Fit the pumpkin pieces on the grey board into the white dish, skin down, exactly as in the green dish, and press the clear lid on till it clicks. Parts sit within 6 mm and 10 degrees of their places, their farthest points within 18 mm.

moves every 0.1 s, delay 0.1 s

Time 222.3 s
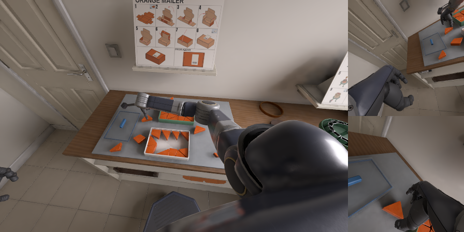C551 R458649377500600500480500598051t515501624i515591626m506544574r490540566l478539559e539594328 L379603262499600500529500404021t515478624i515428625m506457574r490460566l479461559e397568161 E473550

R501506499t500504500i500497500
R501513499500501500500
R501518499t500504500i500497500
R501520499t500504500i500497500
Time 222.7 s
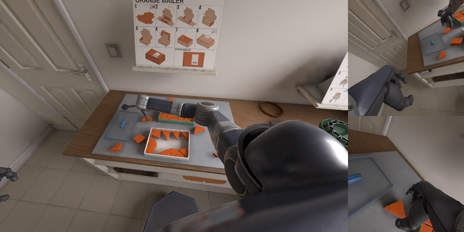C551 R457654377500600500481500598046t515505624i515588626m506544574r490540566l478539559e538596327 L379603262499600500529500404021t515478624i515428625m506457574r490460566l479461559e397568162 E473550

R501516499t500504500i500497500
R501509499t500504500i500497500
Rt500504500i500496500
hold
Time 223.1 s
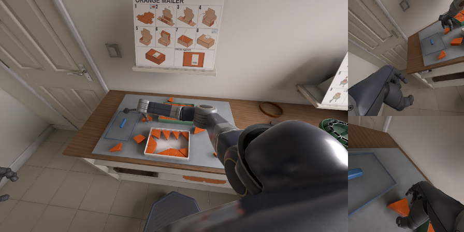C551 R457659377500600500481500598040t515510624i515585626m506544574r490540566l478539559e538598325 L379603262499600500529500404021t515478624i515428625m506457574r490460566l479461559e397568161 E473550

R501499500t500503500i500496500
Rt500503500i500496500
Rt500503500i500496500
Rt500503500i500495500
Rt500504500i500495500
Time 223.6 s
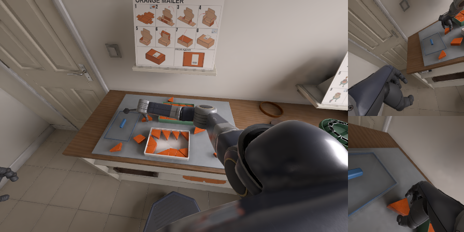C551 R457659377500600500481500598034t515513624i515580626m506544574r490540566l478539559e538598325 L379603262499600500529500404021t515478624i515428625m506457574r490460566l479461559e397568161 E473550

Rt500504500i500494500
Rt500504500i500494500
Rt500504500i500493500
Rt500501500i500497500
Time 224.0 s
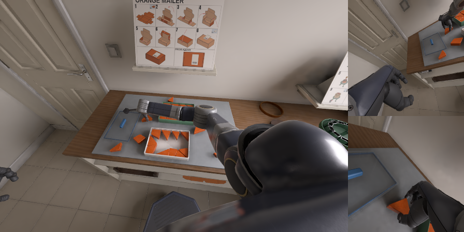C551 R457659377500600500481500598027t515517625i515573626m506544574r490540566l478539559e538598325 L379603262499600500529500404021t515478624i515428625m506457574r490460566l479461559e397568161 E473550

Rt501506499i501494498m500500499r500500499
R502495499t501511498i501490497m500500497r500500497l501501498
R502488499t501513498i501488497
R501478500m500500497r500500497l501501497e502490506
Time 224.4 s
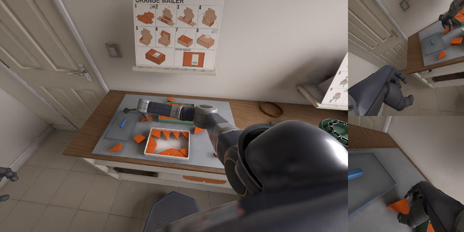C551 R458656377500600500481500598025t515518624i515572625m506544571r490541563l479540557e538598326 L379603262500600500529500404021t515478624i515428625m506457574r490460566l479461559e397568161 E473550

R501471500m500500497r500500497e502487507
R501472499m500500497l500500498e502488506
R502479499m500500497r500500497l500500498
R502488500
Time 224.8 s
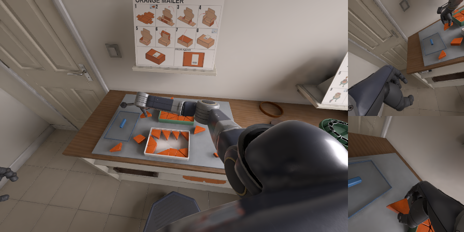C551 R458646377500600500481500598025t515518624i514572625m506544568r490540560l479540555e539593328 L379603262499600500529500404021t515478624i515428625m506457574r490460566l479461559e397568162 E473550

Rm500500497r500500497l500501498
hold
Rm500500497r499501498l500501498
hold
R504499497500498501500
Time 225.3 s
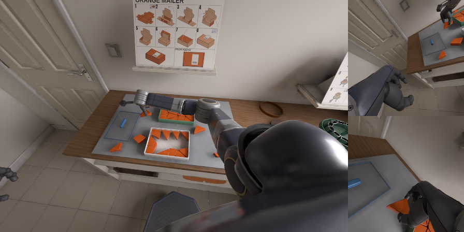C551 R458645377500600500481500598025t515518624i514572625m506544564r490541557l479541552e539592329 L379603262499600500529500404021t515478624i515428625m506457574r490460566l479461559e397568161 E473550

R507498494500494501500t500512498m500501499r500501499l500501499
R512498490500489500500
R517498486500485500500
R519498484500482500500
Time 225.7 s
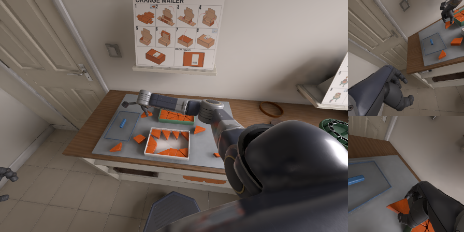C551 R461644374500600500469500595025t515518624i514572625m506545563r490542556l478542551e548595328 L379603262500600500529500404021t515478624i515428625m506457574r490460566l479461559e397568161 E473550

R520498483500481500500e533501496
R520499483500481500500
R519500484499481500500
R519500483499481500500
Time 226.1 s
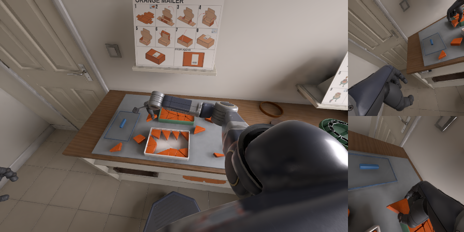C551 R468644368500600501447499585026t514518624i514572625m506545563r490542556l478542551e559595326 L378603262499600500529500404021t515478624i515428625m506457574r490460566l479461559e397568161 E473550

R519499483500481500500
R520499483500481500500e528496492
R520499484499481500500e526494492
R520500484499481500500e524494491
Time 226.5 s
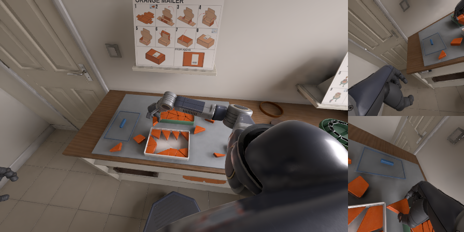C551 R477644359500600500422500563026t514518624i514572625m506545563r490542556l478542551e575594321 L378603262500600500529500404021t515478624i515428625m506457574r490460566l479461559e397568162 E473550

R519500483500480500500e522494491
R519499483500480500500e521494491
R519499483500481500500e519495491
R519500483500481500500e517496491
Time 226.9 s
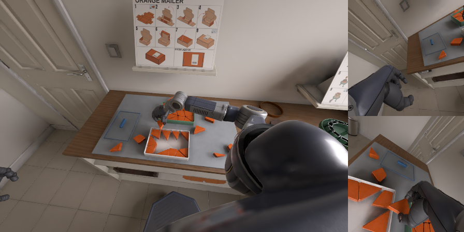C551 R485644352500600500407500538026t514518624i514572625m506545563r490542556l478542551e584592316 L378603262499600500529500404021t515478624i515428625m506457574r490460566l479461559e397568162 E473550

R520500483500481500500
R520499484500481500500
R519499484499480500500
R519500483499480500500
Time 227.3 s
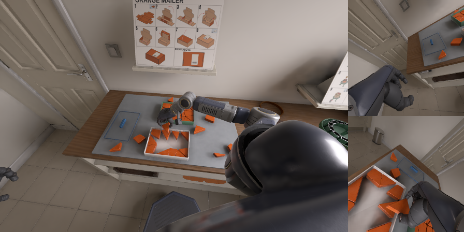C551 R493644345500600500400500510025t514518624i514572625m506545563r490542556l478542551e590592312 L378603262499600500529500404021t515478624i515428625m506457574r490460566l479461559e397568162 E473550

R519500483500481500500
R519500483500481500500
R519499483500481499500e508496495
R519500484500481499500e506495497
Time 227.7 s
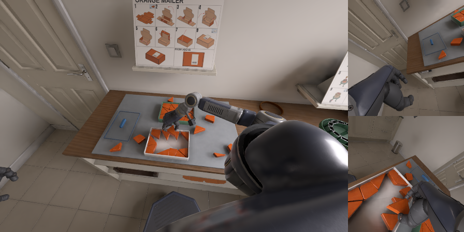C551 R501644338499600500402499481025t514518624i514572625m506545563r490542556l478542551e594592308 L378603262499600500529500404021t515478624i515428625m506457574r490460566l479461559e397568162 E473550

R519500484500481500500e505497496
R519501484500481500500e505498496
R517501485500483500500
R513501488500487500500
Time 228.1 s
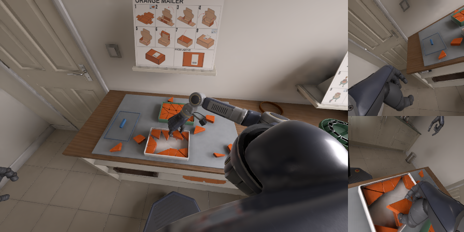C551 R508644332499600500410500457025t514518624i514572625m506545563r490542556l478542551e596591306 L378603262499600500529500404021t515478624i515428625m506457574r490460566l479461559e397568162 E473550

R509501492500492499500
R504500496499496499500
hold
R501500500500500500500
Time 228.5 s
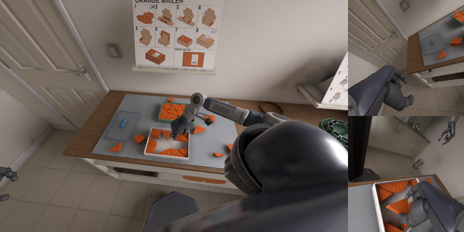C551 R512645328500600500417500444025t514518624i514572625m506545563r490542556l478542551e596591306 L378603262499600500529500404021t515478624i515428625m506457574r490460566l479461559e396568162 E473550

R501500500
hold
hold
hold
R500503499
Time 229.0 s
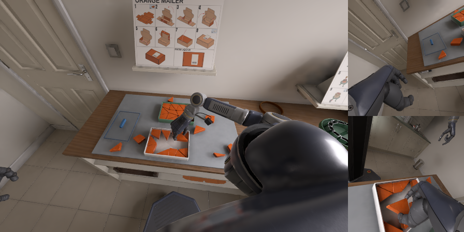C551 R512645328500600500417500444025t514518624i514572625m506545563r490542556l478542551e596591306 L378603262499600500529500404021t515478624i515428625m506457574r490460566l479461559e396568162 E473550

R501508498
R501513498
R501515498
R500515498
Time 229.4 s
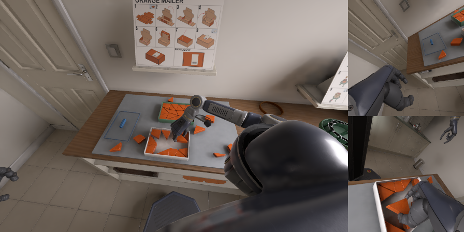C551 R512649328500600500417500444025t514518624i514572625m506545563r490542556l478542551e596592305 L378603262499600500529500404021t515478624i515428625m506457574r490460566l479461559e397568162 E473550

R500513499e498503500
R500512499
R500511500
R500509500
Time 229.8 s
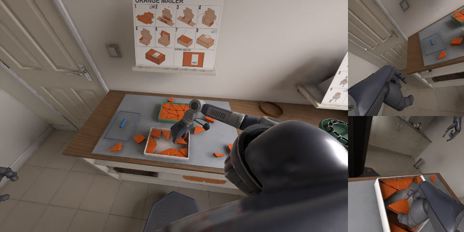C551 R511655328500600500417500444025t514518624i514572625m506545563r490542556l478542551e595595304 L378603262499600500529500404021t515478624i515428625m506457574r490460566l479461559e397568162 E473550

R501506499
hold
hold
hold
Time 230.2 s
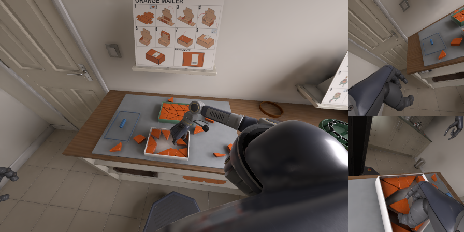C551 R511657328500600500417500444025t514518624i514572625m506545563r490542556l478542551e595596304 L378603262499600500529500404021t515478624i515428625m506457574r490460566l479461559e396568162 E473550

hold
Rt500509499i502491499r500501500
Rt500503500i501497500
Rt500499500i500501500r500499500
Rt500498500i499502500r500499500
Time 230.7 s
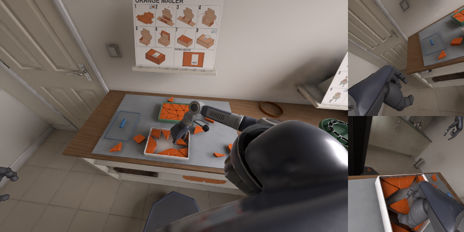C551 R511657328500600500417500444027t514517624i515573625m506545563r490543556l478542551e595596304 L378603262499600500529500404021t515478624i515428625m506457574r490460566l479461559e397568162 E473550

Rt500497500i499503500
Rt500496500i500504500
Ri500505500m500499505r500500503l501498502
Rt501499500i501504500m500498507r500499504l500499502
